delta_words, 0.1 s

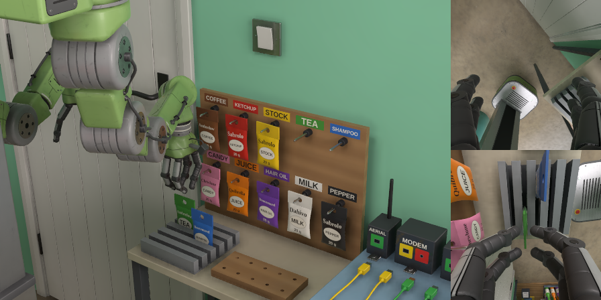R -135 853 1694, 0 100 0, -62 0 -78, 13, tips 18 -15 147, 18 14 146, -18 14 146, -18 -14 147. L -398 745 1802, 0 100 0, 99 0 11, 126, tips 18 74 147, 18 -74 147, -18 -74 147, -18 74 147. Base. Camera 1011, -1 41 91, 100 3 0

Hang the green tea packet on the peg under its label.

R right 1 away 1 close 1i500500500m500499500r500500500 L right 0 B500500500
